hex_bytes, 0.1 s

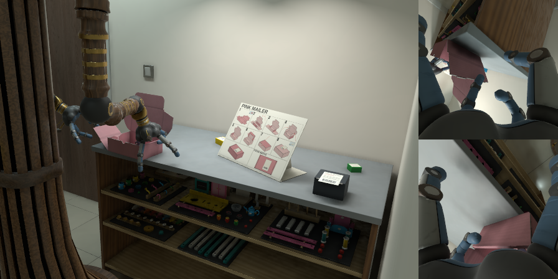R -228 600 1694, 36 91 20, -82 20 54, 195, tips 0 -117 175, 140 0 160, -2 143 159, -34 0 124. L -620 554 1938, 82 57 2, -54 77 35, 68, tips 0 60 179, 141 0 160, 0 -28 185, -33 0 132. Base. Camera 1447, 1 29 96, 100 -4 0

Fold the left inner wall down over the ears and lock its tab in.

80080080080080080000080080080080080080080080080080080080080E7F480E81B7FF7F3B018008008008008008008008327FA800800800800800800
